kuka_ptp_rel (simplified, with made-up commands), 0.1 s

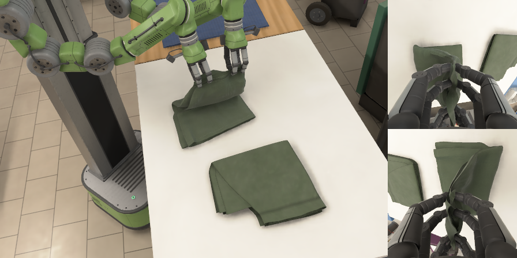R joints -45 11 55 52 112 138 19, 496 130 178, 28 -7 -96, -80 53 -28, 3, tips 19 -11 145, 18 8 143, -18 7 143, -18 -10 144. L joints 12 3 55 64 133 151 -101, 563 235 178, 18 -22 -96, 80 -53 27, 0, tips 18 9 144, 18 -7 143, -18 -6 143, -18 9 144. Torso joints 745. Base. Camera 1166 -596 1064, -48 46 -75, 78 61 -13

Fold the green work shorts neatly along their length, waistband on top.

R: PTP_REL {A1 -0.14, A2 -0.16, A3 0.19, A4 0.05, A5 -0.19, A6 0.14, A7 -0.02}
R: GRIP(0.0)
L: PTP_REL {A1 0.09, A2 -0.29, A3 0.27, A4 0.14, A5 -0.08, A6 0.17, A7 -0.18}
